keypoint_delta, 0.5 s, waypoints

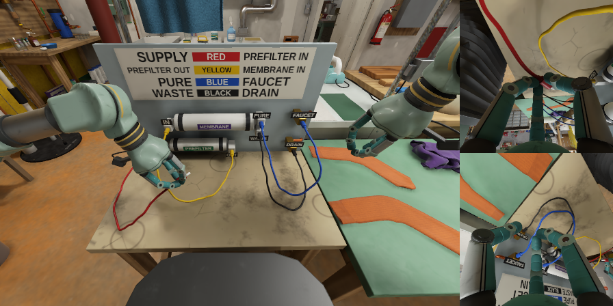R 315 279 334, -15 95 27, -97 -9 -22, 19, tips 0 -35 147, 7 4 147, -7 4 147. L -139 364 298, 39 92 3, -42 15 90, 5, tips 0 22 145, 3 -1 146, -7 0 147. Base. Head 0 41. Camera 519, 0 66 75, 100 0 0

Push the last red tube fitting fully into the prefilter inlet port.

R500500500495500499504501501t500500500i499500500m501500500 L390505530466509536534487505t500470483i464520461m540520458 B500500500 E500500
